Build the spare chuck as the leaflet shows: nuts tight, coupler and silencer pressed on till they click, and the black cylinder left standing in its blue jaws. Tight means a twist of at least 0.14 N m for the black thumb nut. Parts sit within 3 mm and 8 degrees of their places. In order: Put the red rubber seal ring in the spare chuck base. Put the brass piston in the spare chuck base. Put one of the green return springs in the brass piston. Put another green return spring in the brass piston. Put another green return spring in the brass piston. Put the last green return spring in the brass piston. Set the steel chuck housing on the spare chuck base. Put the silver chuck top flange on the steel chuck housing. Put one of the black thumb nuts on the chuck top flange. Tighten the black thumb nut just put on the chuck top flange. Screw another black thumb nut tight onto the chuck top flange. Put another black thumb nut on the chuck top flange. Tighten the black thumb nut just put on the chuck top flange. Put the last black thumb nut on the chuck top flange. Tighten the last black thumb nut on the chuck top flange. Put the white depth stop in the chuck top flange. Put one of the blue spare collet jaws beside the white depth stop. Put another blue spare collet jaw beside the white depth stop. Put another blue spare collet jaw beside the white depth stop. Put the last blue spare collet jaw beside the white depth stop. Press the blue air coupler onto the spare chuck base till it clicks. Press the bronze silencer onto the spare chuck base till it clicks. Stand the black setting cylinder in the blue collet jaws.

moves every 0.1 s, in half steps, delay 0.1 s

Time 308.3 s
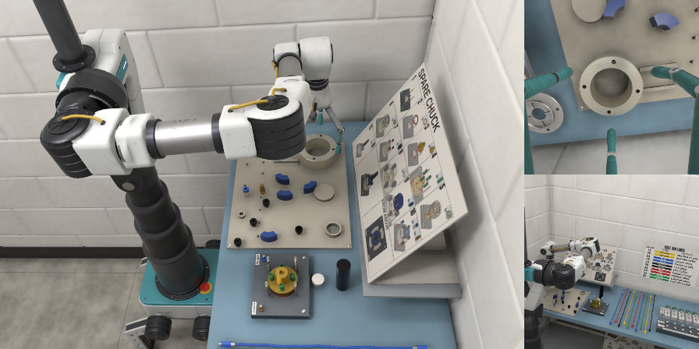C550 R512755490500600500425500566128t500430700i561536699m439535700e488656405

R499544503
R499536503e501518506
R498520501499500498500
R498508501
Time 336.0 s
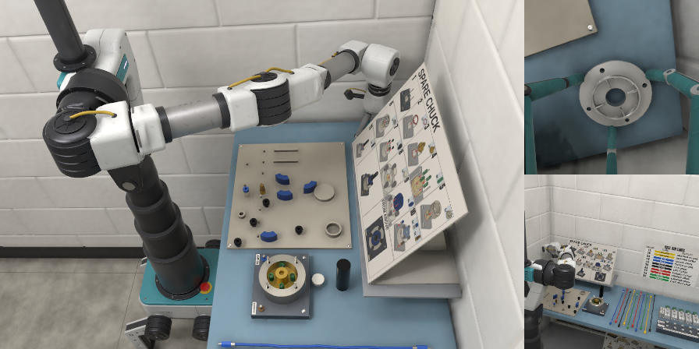C550 R555771500502600501577498564103t500449699i553531700m447531699e482674445

R489422483500498500500
R484394479500496500500e520420441
R477380478500494500500e516406441
R473368483500492500500
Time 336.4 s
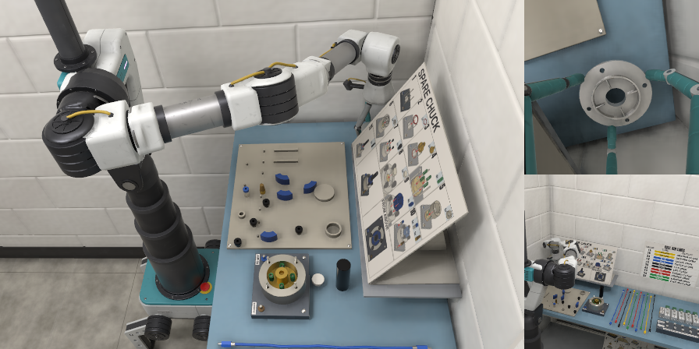C550 R554758498503600501576498565103t500449699i553531700m447531699e485665437

R468364492501492502500
R470360498501490502500
R471358502501490502500e491422484
R472360495498488501500
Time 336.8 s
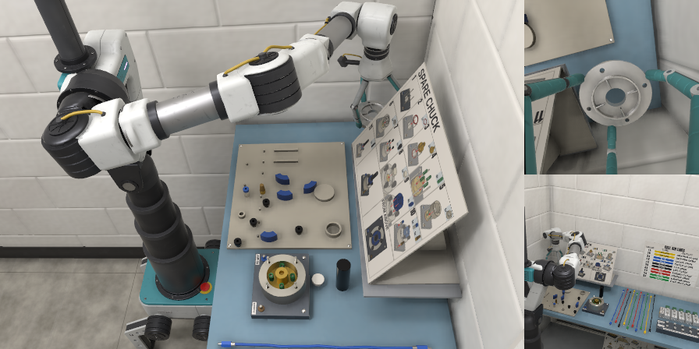C550 R550735496502600501573497569103t500449699i553531700m447531699e486649428

R474360485498488501500
R468368467498488501500m526483498
R462380443500488500500e485428431
R450402420501486502500e481430403
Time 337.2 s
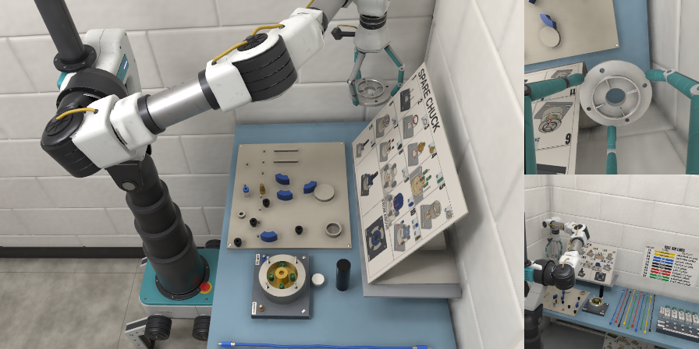C550 R545713493502600501568498573103t500449699i553531700m447531699e484636423

R437428402501486502500
R426458393499486503500
R421480388498486501500
R416494388498486501500e463478365
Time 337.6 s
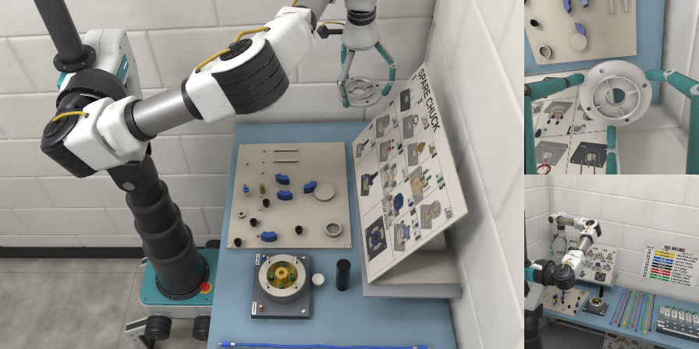C550 R535702476502600501562497579103t500449699i553531700m446531699e480625403

R413498390500484500500e458484368
R411502391499484503500e452490374
R411500391499484503500e446496377
R415500389499484503500e441502379
